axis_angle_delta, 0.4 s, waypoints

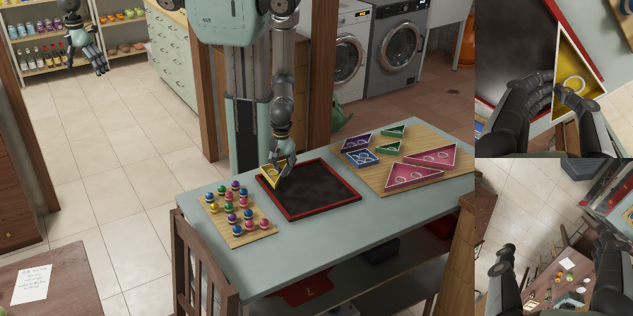R 490 -378 1253, 0 0 -100, 0 100 0, 126, tips 0 -75 145, 23 74 147, 0 74 147, -23 74 147. L 380 328 886, -2 1 -100, 0 -100 -1, 0, tips 0 7 144, 23 -7 146, 0 -7 146, -23 -7 146. Base. Camera 1673 758 1817, -76 -36 -54, -39 92 -6

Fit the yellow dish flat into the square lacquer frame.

right position: 0.0 0.0 0.0; rotation: -0.54 -0.84 -0.03 0.1
left position: -0.2 0.0 -1.1; rotation: 0.08 0.98 0.16 0.1; thumb: 0.0 -2.7 -1.7; index: 0.0 1.5 -0.7; middle: 0.0 1.5 -0.7; ring: 0.0 1.5 -0.7
base: 0.0 0.0 0.0
